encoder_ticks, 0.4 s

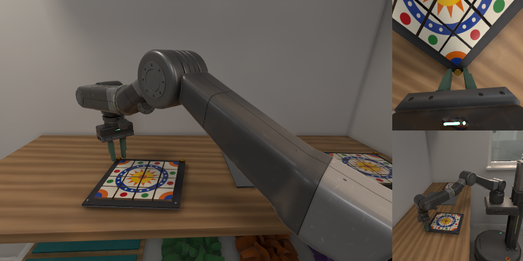R joints -46 74 21 -1 85 7, 633 498 32, 0 -1 -100, -63 78 -1, 27. Torso joints 456. Base. Camera -71 276 387, 94 -7 -34, -6 -100 3
1524,2894,2288,2042,3012,2127,27,456,0,0,2048

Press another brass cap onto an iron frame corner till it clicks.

1560,2838,2354,2044,2998,2030,27,456,0,0,2048
